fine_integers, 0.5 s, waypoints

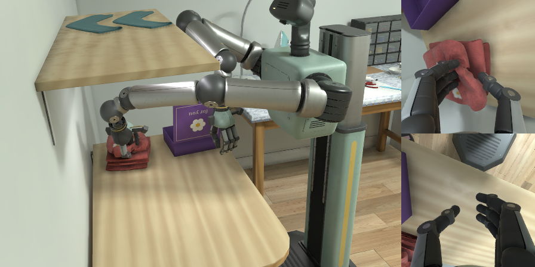R 333 -27 98, 0 0 -100, -41 91 -1, 30, tips 0 -25 145, 23 23 147, 0 23 146, -23 22 147. L 658 -154 90, -20 -50 -84, 30 79 -54, 36, tips 0 28 145, 23 -25 147, 0 -26 146, -23 -26 146. Base. Camera 708 1235 750, -21 -89 -41, -97 25 -5
33253,-2684,9825,-6613,30676,-78,3038,0,-2486,14498,2303,2324,14657,0,2322,14645,-2303,2222,14698,65761,-15359,8951,-5328,-28687,8377,3603,0,2779,14517,2303,-2457,14678,0,-2594,14627,-2303,-2595,14613,0,0,0

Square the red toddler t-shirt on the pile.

33254,-2680,9820,-6613,30674,-75,3073,0,-2478,14506,2303,2331,14652,0,2371,14650,-2303,2174,14647,65798,-15227,9038,-5326,-28687,8374,3582,0,2771,14525,2303,-2481,14695,0,-2613,14703,-2303,-2611,14608,2,0,0
